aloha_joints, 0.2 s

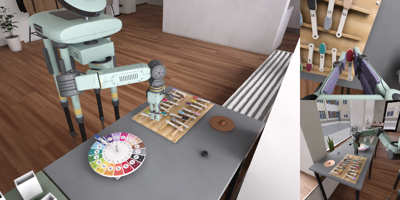R joints 57 110 -76 118 -66 93 42, 626 43 59, 0 0 -100, 36 -93 0, 17. Torso joints 550. Base. Camera 1204 -535 690, -61 57 -55, 68 73 -1
[1.002, 1.918, -1.322, 2.055, -1.151, 1.616, 0.739, 0.14, 0.550, 0.000, 0.000, 0.000]

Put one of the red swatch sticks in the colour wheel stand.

[1.057, 1.921, -1.317, 1.961, -1.152, 1.656, 0.673, 0.11, 0.550, 0.000, 0.000, 0.000]
